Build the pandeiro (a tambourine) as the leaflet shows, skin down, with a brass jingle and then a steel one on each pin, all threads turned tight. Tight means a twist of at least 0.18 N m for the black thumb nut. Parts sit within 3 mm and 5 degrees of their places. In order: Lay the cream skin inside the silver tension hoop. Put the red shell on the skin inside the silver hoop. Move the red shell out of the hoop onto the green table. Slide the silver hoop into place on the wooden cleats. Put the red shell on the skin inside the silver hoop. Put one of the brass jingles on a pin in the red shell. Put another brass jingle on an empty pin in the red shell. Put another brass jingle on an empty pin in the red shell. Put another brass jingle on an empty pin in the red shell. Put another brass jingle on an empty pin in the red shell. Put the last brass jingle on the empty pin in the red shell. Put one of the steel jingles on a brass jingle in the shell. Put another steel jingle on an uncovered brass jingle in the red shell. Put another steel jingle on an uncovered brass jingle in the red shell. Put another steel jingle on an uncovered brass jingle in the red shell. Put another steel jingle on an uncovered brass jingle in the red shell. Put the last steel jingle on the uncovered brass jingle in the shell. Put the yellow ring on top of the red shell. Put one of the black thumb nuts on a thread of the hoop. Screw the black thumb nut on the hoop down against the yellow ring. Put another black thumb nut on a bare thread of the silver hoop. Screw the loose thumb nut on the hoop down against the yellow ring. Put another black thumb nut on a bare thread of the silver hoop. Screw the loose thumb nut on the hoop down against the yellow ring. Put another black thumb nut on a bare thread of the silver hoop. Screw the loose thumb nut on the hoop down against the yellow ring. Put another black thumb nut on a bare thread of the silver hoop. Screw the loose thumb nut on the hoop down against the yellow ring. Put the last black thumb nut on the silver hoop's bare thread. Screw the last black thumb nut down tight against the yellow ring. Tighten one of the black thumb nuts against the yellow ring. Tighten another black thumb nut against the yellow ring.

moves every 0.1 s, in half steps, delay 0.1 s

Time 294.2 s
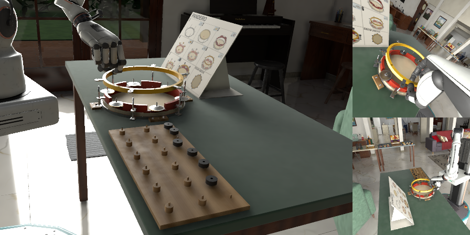C522 R450587550515599496578485439000t524553655i526578657m509564589r486561579l469560572e398451501

hold
hold
hold
hold
R503498497
hold
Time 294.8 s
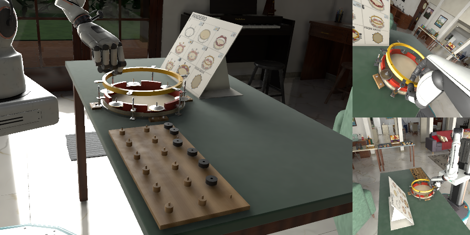C522 R450587550515599496578486439000t524553655i526578657m509564589r486561579l469560572e398451500

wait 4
R501500498
hold
R501502498498498499500
R501502498497496501500
R501504498497496501500
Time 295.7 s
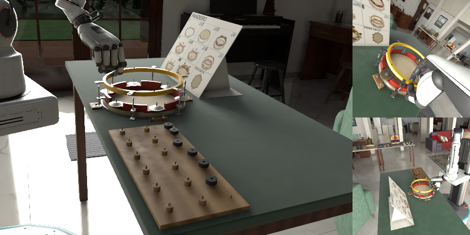C522 R450587550514599495579486440000t524553655i526578657m509564589r486561579l469560572e398452501

R501504496497496501500
R501504496499496502500
R501502496499498502500
R501500498497498501500
R501500498
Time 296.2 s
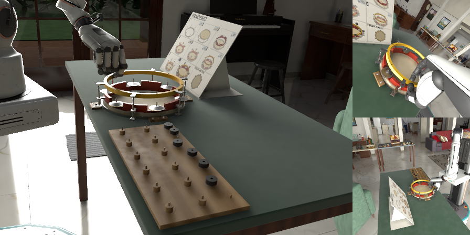C522 R451589550512599494581487443000t524553655i526578657m509564589r486561579l469560572e399452501

hold
hold
hold
hold
hold
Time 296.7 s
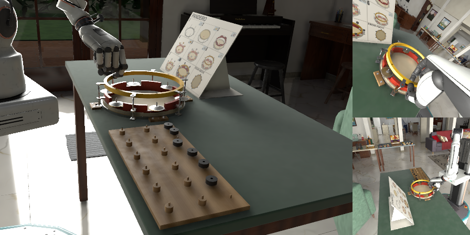C522 R451589550512599494581487443000t524553655i526578657m509564589r486561579l469560572e399452501

hold
R499498497500498500500
R499500497
hold
R499500497
R499500496
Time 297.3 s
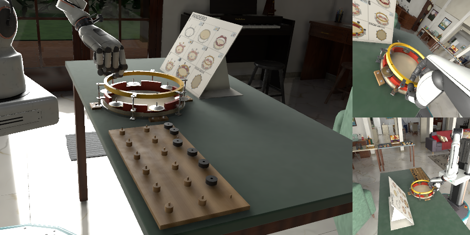C522 R450589550512599494582487444000t524553655i526578657m509564589r486561579l469560572e399452501

R499500496500498500500
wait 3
Rt507516493i504483488
hold
hold
R501498498
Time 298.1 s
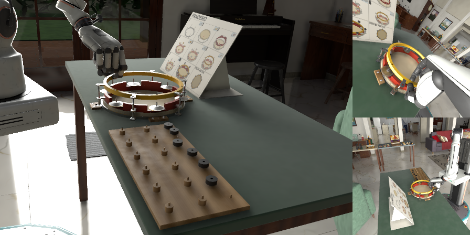C522 R450590549511599494582487445000t526552655i526578657m509564589r486561579l469560572e399452501

hold
R501500498
R501502498t503516493i504482489
R501504498
R501504498
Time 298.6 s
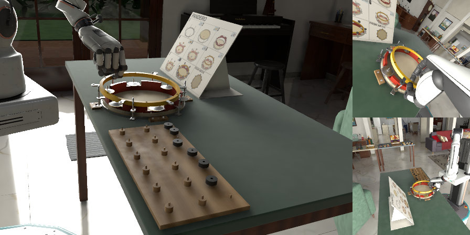C522 R450590549511599494582487445000t528553654i526578656m509564588r486561579l469560572e399452501

R501504498
R501504498
R501504498
R501504498
R501498498t501516494
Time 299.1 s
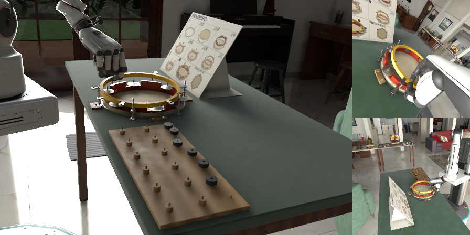C522 R450591549512599494582487445000t528553654i526578656m509564588r486561579l469560572e399452502

hold
hold
hold
hold
hold
hold
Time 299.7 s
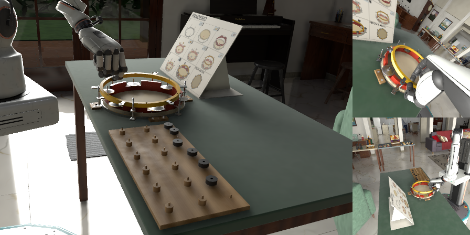C522 R450591549512599494582487445000t528553654i526578656m509564588r486561579l469560572e399452502

R501498498499500496500
R501496498496500492500t500516493i504482488
R499494497493500489500
R498490499492500487500
R498488499493500487500
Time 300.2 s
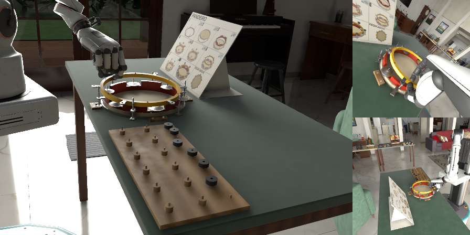C522 R450590549519598490581479446000t527553654i526578657m509564588r486561579l469560572e398454505

R500488500495500490500
R499488497494500492500
R499488497496500492500
R501488498497500495500
R501488498
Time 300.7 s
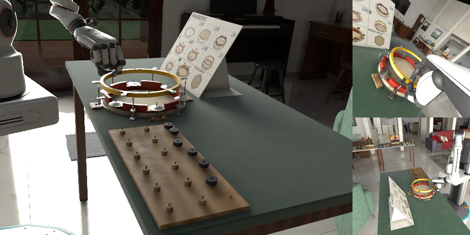C522 R451587549525596486580471447000t527553654i526578657m509564588r486561579l469560572e396455507

R501488498499500497500
R501486496
R501486498t500515494i504481487
R501488498
hold
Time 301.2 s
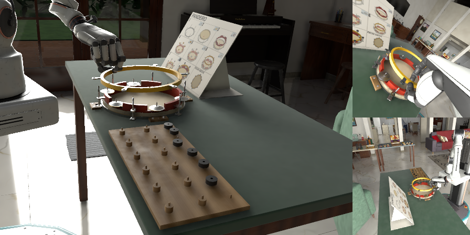C522 R451584549526596486579471447000t527553654i527578657m509564588r486561579l469560572e396454505

hold
hold
hold
hold
hold
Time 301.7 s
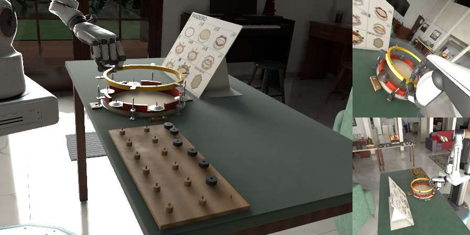C522 R451584549526596486579470447000t526553654i527578657m509564588r486561579l469560572e396454505

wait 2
R501498498500500500500
R501498496501500503500
R501500496
R501500496503500503500
R501500496503500505500
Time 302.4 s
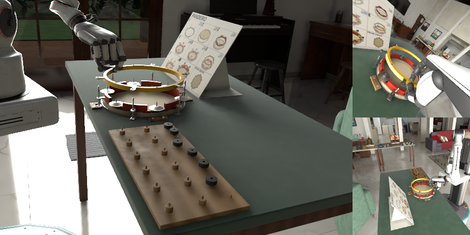C522 R451584549524596486580472447000t526553654i527578657m509564588r486561579l469560572e396453504

hold
R501498498501500503500
R501498498
R501498496502498501500
hold
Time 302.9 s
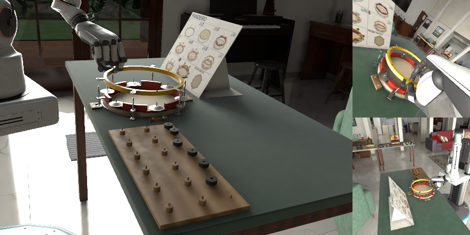C522 R451584549521597488581476446000t526553654i527578657m509564588r486561579l469560572e397452502

R499498497500500500500
hold
hold
hold
hold
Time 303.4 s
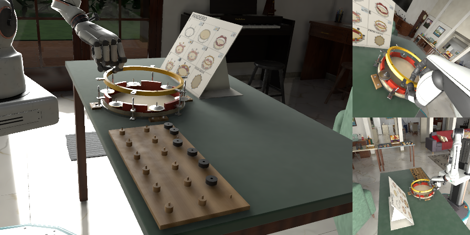C522 R451584549520597489581477446000t526553654i527578657m509564588r486561579l469560572e397452502

hold
R501502498
R501504498
R501504498
R501502498
R501502498
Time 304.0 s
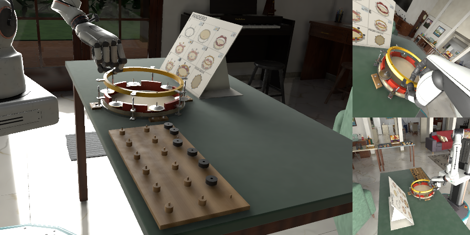C522 R451586549520597489581477446000t526553654i527578657m509564588r486561579l469560572e397453503

hold
R501500498
hold
R501500496
R501500496
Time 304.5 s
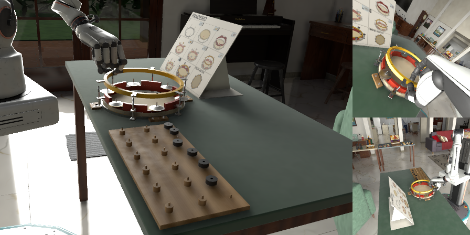C522 R451586549520597489581477446000t526553654i527578657m509564588r486561579l469560572e397453503

R503500497
hold
R501500498t501514495i504480486
R499500497
R499500497
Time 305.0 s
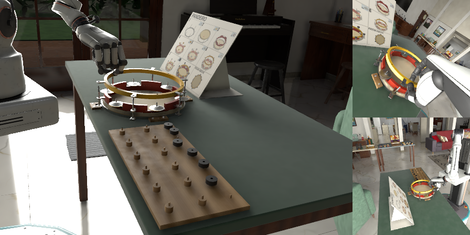C522 R451587549520597489581477446000t525553654i526578657m509564588r486561579l469560572e397453504

hold
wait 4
R498498499
R498498499500498500500
hold
R501498498
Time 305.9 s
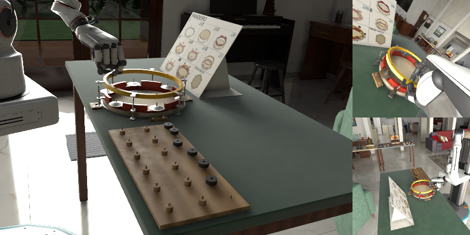C522 R451587549520597489582477447000t525553654i526578657m509564588r486561579l469560572e397453504

R503500499
hold
hold
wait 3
R501500498
hold
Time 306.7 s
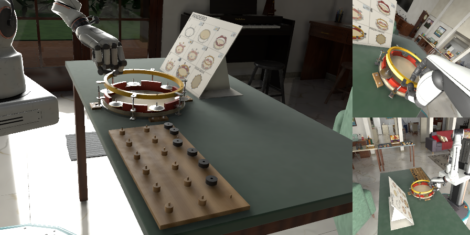C522 R451587549520597489582477447000t525553654i526578657m509564588r486561579l469560572e397453504

hold
hold
hold
R501500498501500498500
hold
R501502498
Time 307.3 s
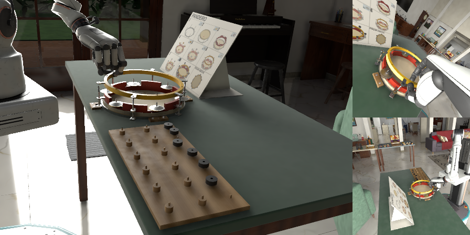C522 R451588549521597489582477447000t525553654i526578657m509564588r486561579l469560572e397453504

R501502498
R499502497
R499500497501500498500
R499502496
R501502496
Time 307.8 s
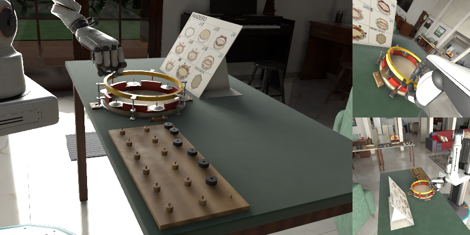C522 R451589549521597489581477447000t525553654i526578657m509564588r486561579l469560572e397454505

hold
R503500499499500497500
R500502500
hold
R499502497t500514495
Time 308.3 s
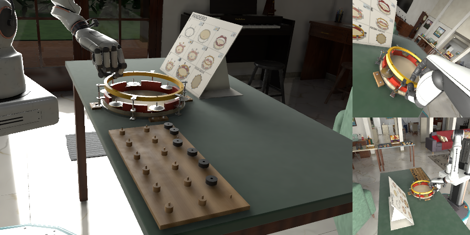C522 R451590549522597489581476447000t525553654i526578657m509564588r486561579l469560572e397454506

hold
R499502496499500497500
hold
R501500498
R503500499
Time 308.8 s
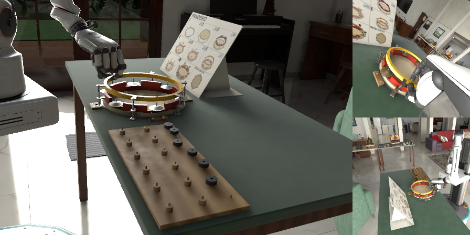C522 R451591549522597488581475447000t525553654i526578657m509564588r486561579l469560572e397455507

R502500501
R500500500499500497500
R499500497
hold
hold
